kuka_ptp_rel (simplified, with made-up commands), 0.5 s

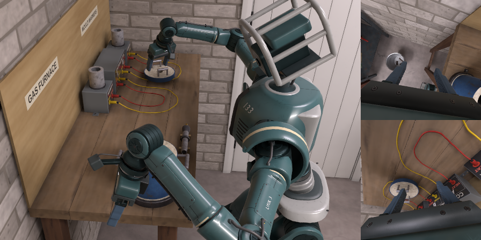R joints 102 71 -88 94 75 -94 63, 500 -468 141, 27 -26 -93, 67 74 -1, 78. L joints 76 80 -44 109 -95 105 34, 420 435 204, 35 7 -93, 17 -99 -1, 71. Torso joints 315. Base. Camera 191 1064 887, 11 -83 -55, -99 -15 3

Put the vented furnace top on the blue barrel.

R: PTP_REL {A1 -3.67, A2 -3.42, A3 1.97, A4 -25.73, A5 -3.85, A6 5.45, A7 -11.42}
